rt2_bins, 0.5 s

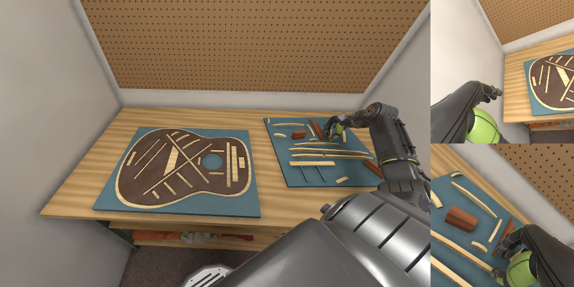R 316 -757 929, 0 -1 -100, 89 -46 0, 19, tips 15 29 125, 23 64 125, 6 64 125, -10 40 66, -21 39 60. L 389 282 1287, -4 -16 -99, -99 17 2, 96, tips 15 12 123, 21 -106 124, 4 -106 125, -13 -107 122, -28 -104 102. Base. Head -29 46. Camera 91 -39 1433, 61 -33 -72, -48 -88 0

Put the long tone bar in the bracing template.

0 128 132 102 129 128 127 204 128 128 128 128 128 128 128 128 128 128 128 128 128 128 128 128 128 128 128 128 128 0 128 128 128 128 128 128 128 128 128 128 128 128 128 128 128 128 128 128 128 128
